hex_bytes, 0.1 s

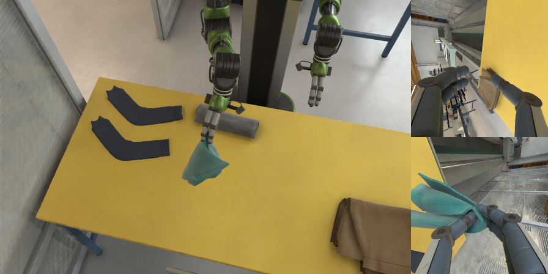R -28 1094 586, -32 47 -82, -17 -88 -44, 0, tips 0 -8 145, 12 3 147, -12 5 147. L 347 1197 781, -21 47 -86, 11 88 46, 36, tips 0 27 146, 12 -26 147, -12 -26 147. Base. Camera 2328, -3 88 47, 100 3 0

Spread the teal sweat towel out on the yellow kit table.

7F6800809800800800FFF80080080080080080080080080080A7FD805800800800B6A800800800800800800800800800788951800
